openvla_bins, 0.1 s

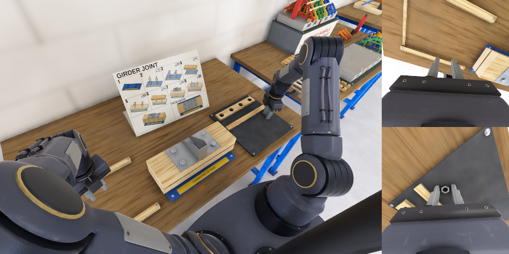R 396 -67 1058, -4 65 76, 10 76 -65, 29. L -276 191 600, -3 65 76, 62 -58 53, 29. Base. Camera 760, 3 -65 -76

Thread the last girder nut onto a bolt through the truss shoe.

128 128 128 128 128 128 0 128 128 128 128 128 128 67 128 128 128
